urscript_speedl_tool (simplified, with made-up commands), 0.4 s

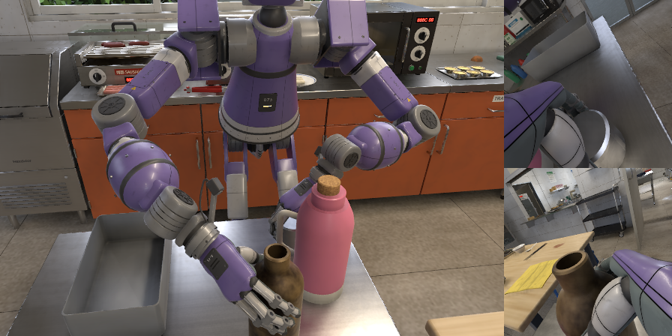R 48 476 425, 79 59 17, 21 -1 -98, 96, tips 15 -7 123, 21 104 123, 4 109 122, -12 112 119. L 102 590 721, 0 100 0, 93 0 38, 92, tips 15 7 124, 21 -101 125, 4 -100 125, -13 -101 121. Base. Camera 633, 0 50 86, 100 0 0

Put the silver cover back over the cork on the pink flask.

right: speedl(in_tool([0.000, 0.000, 0.000, 0.00, 0.00, 0.00]), a=5)
right: rq_move(56)
right: set_thumb([0.001, 0.014, 0.004])
right: set_index([0.000, -0.014, 0.008])
right: set_middle([0.000, -0.017, 0.010])
right: set_ring([0.000, -0.022, 0.006])
left: speedl(in_tool([0.000, 0.000, 0.000, 0.00, 0.00, 0.00]), a=5)
left: rq_move(81)
left: set_thumb([0.000, -0.038, 0.000])
left: set_index([0.000, 0.037, 0.001])
left: set_middle([0.000, 0.037, 0.000])
left: set_ring([0.000, 0.038, 0.000])
set_base([0.000, 0.000, 0.000])
